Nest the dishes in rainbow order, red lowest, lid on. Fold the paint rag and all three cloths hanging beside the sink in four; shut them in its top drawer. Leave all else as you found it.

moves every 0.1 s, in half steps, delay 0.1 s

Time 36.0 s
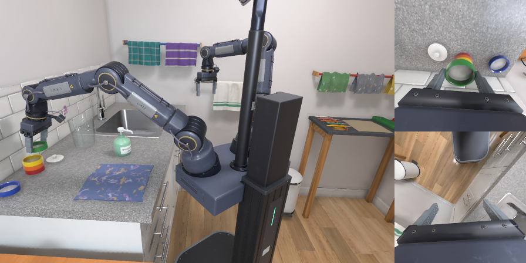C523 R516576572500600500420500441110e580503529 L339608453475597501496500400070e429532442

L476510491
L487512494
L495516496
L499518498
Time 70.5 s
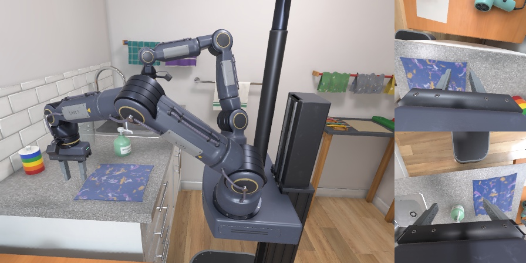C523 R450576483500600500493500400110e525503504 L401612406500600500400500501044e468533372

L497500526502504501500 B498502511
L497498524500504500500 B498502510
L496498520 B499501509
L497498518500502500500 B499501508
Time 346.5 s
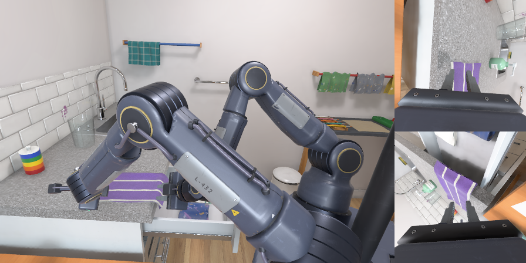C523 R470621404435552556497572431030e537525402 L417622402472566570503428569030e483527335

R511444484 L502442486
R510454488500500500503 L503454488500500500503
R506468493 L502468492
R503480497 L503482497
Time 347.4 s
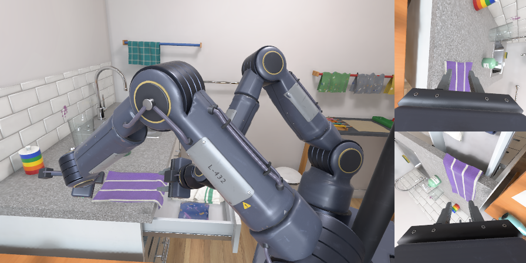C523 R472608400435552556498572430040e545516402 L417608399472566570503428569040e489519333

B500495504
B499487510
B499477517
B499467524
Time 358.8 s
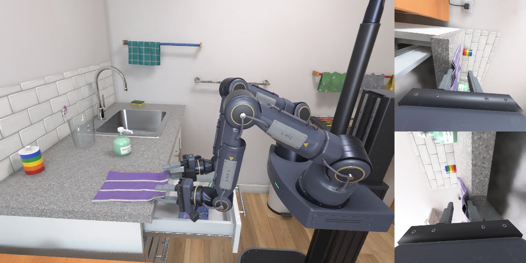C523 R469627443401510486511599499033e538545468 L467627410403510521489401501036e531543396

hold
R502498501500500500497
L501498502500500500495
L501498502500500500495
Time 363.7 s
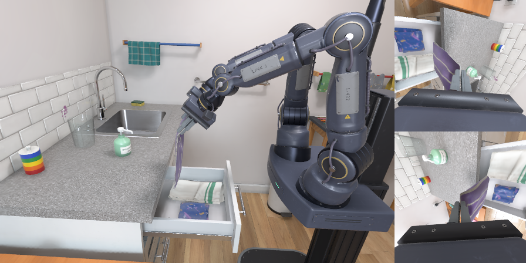C523 R489577465437576485577563496003e596497466 L487577431439577520422437503003e586494392

R536528533 L536528533501500496500
R531530530501500496500 L531530530
R530534527 L529534529
R529538529e493496533 L530538527499500498500
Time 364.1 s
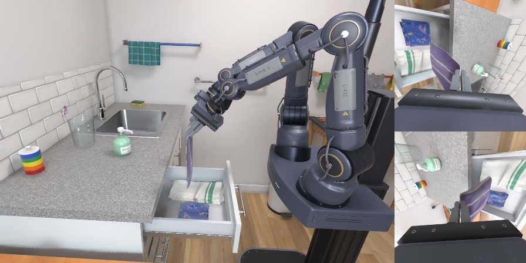C523 R497583473439578485579561497003e598494475 L495583439440578520421439503003e589494399

R528540527499500498500e490498537 L528540525
R526542524 L528540525
R526542524 L526542524501502498500
R524538524501500498500 L524538524
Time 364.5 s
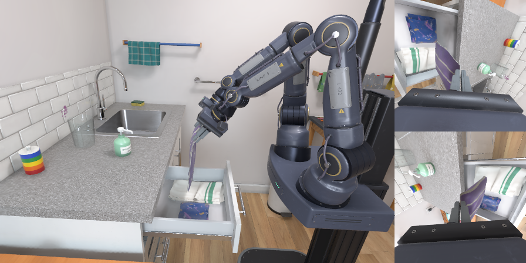C523 R501591478440579485580560497003e596493484 L500591444441579519420440503003e589496407

R523534521 L524536519501500498500
R520528516501500498500 L520528516
R516520511 L516522511501500498500
R512514508 L512514508
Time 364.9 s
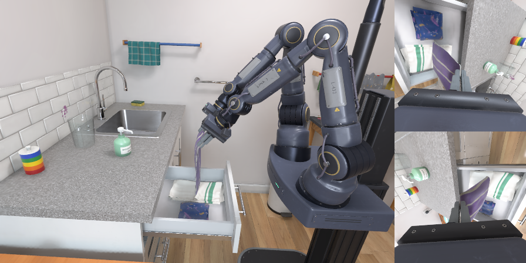C523 R506599483441579485580559497003e593494495 L505600450442579520420441503003e589498415

R507508504 L507508504
hold
hold
hold
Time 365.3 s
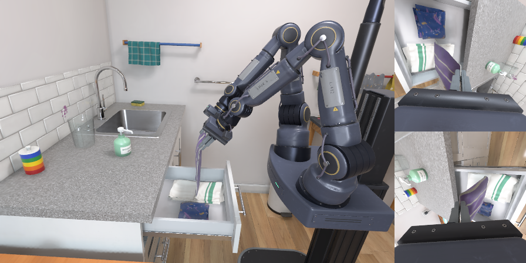C523 R508602485441579485581559497003e592495499 L506602451443580520419441504003e589499417

hold
hold
R501500496 L502498499
hold
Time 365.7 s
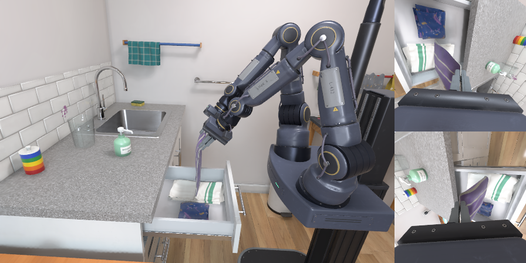C523 R508602485441579485581559497003e592495499 L506602451443580520419441503003e589498417

hold
hold
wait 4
R504504499 L505504497
R507508498 L507510498
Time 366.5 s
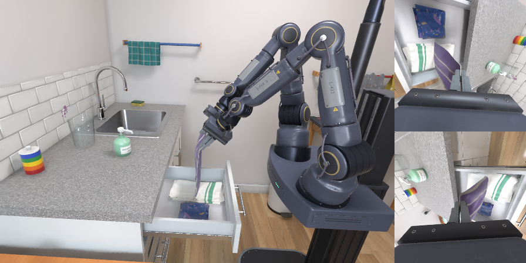C523 R508602484441579485581559497003e592495499 L506602451443580520419441503003e589498417

R509514498 L509516498
R509518498 L509520498
R504518501 L507524498
R498516501 L502524499
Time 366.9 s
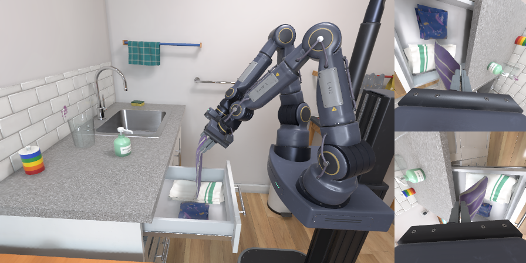C523 R509605484441580485581559497003e590496504 L508605451443580520419441503003e589499419

R490514499 L496520499
R486514498e473510507 L492516500
R484514498e472512504 L486514498
R484514498 L484514499
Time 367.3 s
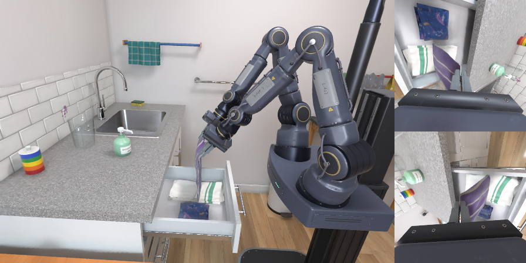C523 R506609485441580485581559497003e585499509 L506610451443580520419441503003e586502423

R484514499 L484514499
R484512499 L484514499
R484514499 L484514499
R484516499 L482516499
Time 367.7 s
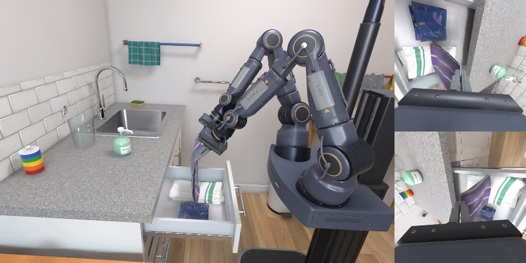C523 R503612485441580485581559497003e579501511 L503613451443580520419441503003e581504424

R479520500 L480518498
R477522500 L477522500
R475524501499500498500 L475524499
R475522499 L475524499501500498500
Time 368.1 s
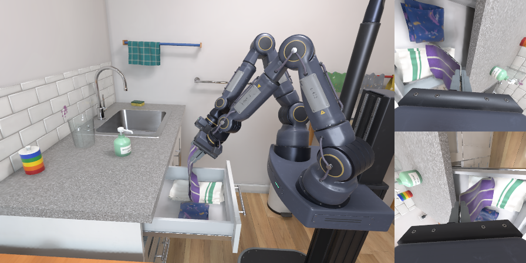C523 R497617485442580485581559497003e573505513 L497618451443580520419441504003e575507425

R475522499 L475524499
R477524500 L475524499
R477524502 L475524501
R475522499501500498500 L475524501
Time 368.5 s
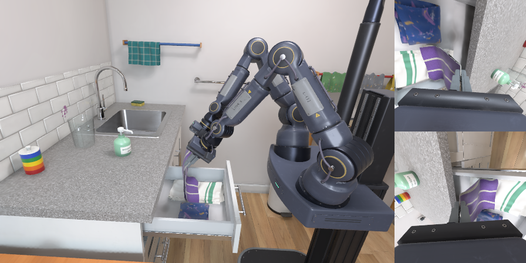C523 R492622485442580484581558497003e566510514 L491624451444580520419442503003e568512426

R475524499 L475524499501500498500
R478524498 L476526497
R477522500 L475524499
R475522501 L475524501
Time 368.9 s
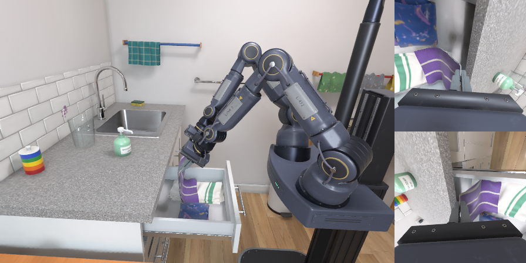C523 R487627485443581484582557497003e560515513 L486629452445581520418443503003e561517426

R477524500501500498500 L475524501500500500500
R477524500 L475526499499500498500
R480520498 L478522498
R484516499 L482518499
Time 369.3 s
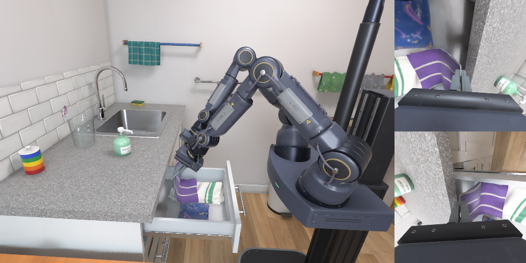C523 R481633485444581485583556497003e554519512 L479635452445582519417444504003e555522426

R487512501 L487512501
R491506502 L492508500
R498504499
R501500498 L501500498
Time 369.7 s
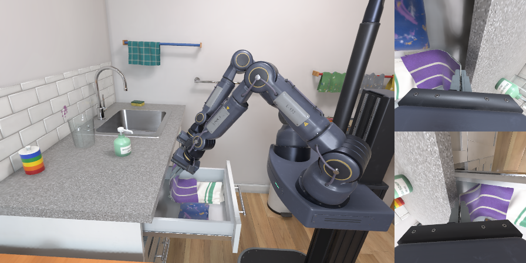C523 R478636486444581485583556497003e551523511 L477638452445582519417444504003e552526426

hold
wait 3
R502496501
hold
R502498499
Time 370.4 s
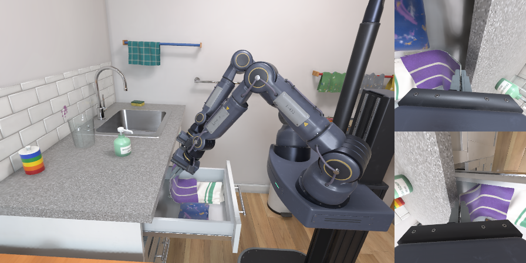C523 R478636486444581485583556497003e551523511 L477638452445582519417444504003e551526426

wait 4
R506500500501500498500 L507502498501500498500
R513504499499500496500 L511504497
R520508497499500496500 L518508497499500496500
R524512496500500494500 L525510499500500494500
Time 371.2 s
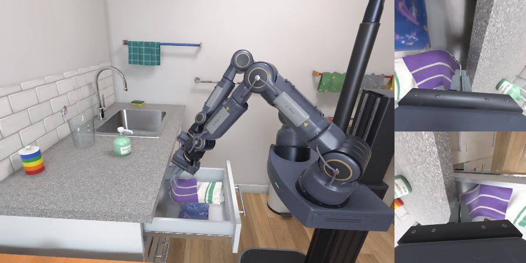C523 R478636486445582485583556497003e551522511 L477638452446582519417444504003e551526426

R528518497500500492500 L529514500500500492500
R532522497500500492500 L532516499500500492500
R532524497500500492500 L534520497499500489500
R532524499499500489500 L536522498499500489500
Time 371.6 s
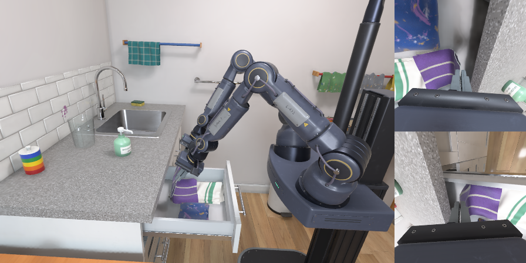C523 R484640485449585484586551497003e551523510 L483642452451585519414449504003e551526425

R532528499499500489500 L532524497501500490500
R530530498501500490500 L530526496501500490500
R526532497501500490500 L528530497501500490500
R522532496498500491500 L527530499498500491500
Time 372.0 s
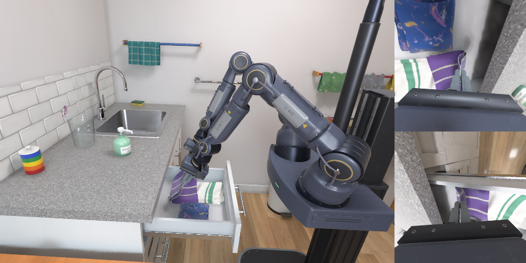C523 R490646485456588484590544497003e549525509 L490647452457588519410456504003e550527424

R521534498498500491500 L523532498498500491500
R519534499500500494500 L521532500500500494500
R517534499501500496500 L520532497501500496500
R515534500 L520532497
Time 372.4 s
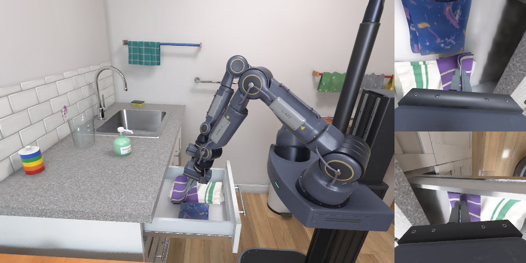C523 R494654485461591484592539496003e546529509 L494654452463591518408461504003e547530425

R513528499e489530524 L515528498501500498500
R511522499e492526523 L511522499
R509518498e493522517 L509516498
R504512499e495516509 L507512498
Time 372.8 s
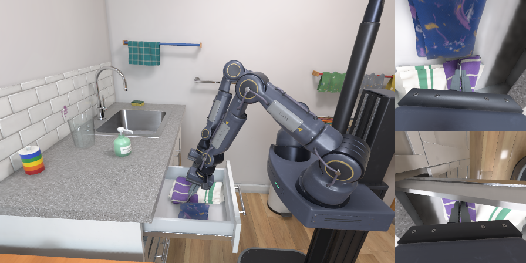C523 R497660485462591484592538496003e544535514 L497661451464591519407463504003e546534427

R502506499e497508503
Re498502499
R502498499
hold
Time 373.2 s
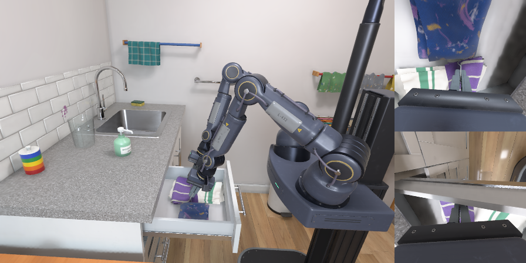C523 R497662485462591484592538497003e543537516 L498662451464591519407463504003e546536428

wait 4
R504496499500500500510 L504496499500500500510
R506494500500500500513 L507494498500500500513
R511490499 L511490499
R513486498500500500516 L513486499500500500516
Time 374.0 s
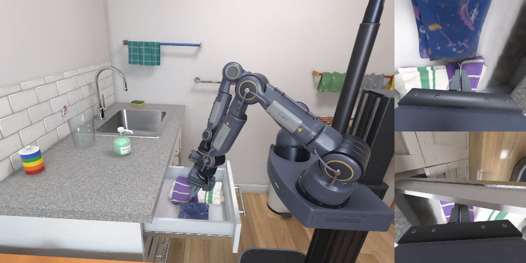C523 R498661485462591484592538496003e543536516 L499662451464591519407463504003e546535428

R515484498 L513484498
R515482498500500500507 L513482498500500500503
R515480498 L517480499
R518478497 L519478499
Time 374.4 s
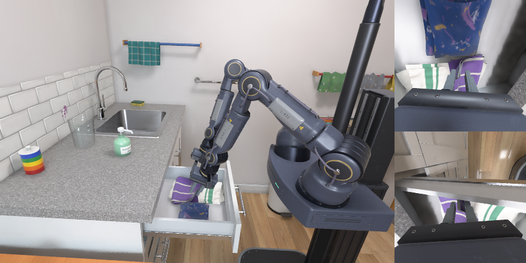C523 R501658485462591484592538496021e545533517 L501658451464591519407463504022e548532429

R520476497 L520476497
R520472497500500500503 L518472497
R520468497 L518470497
R515464498 L515464498500500500503
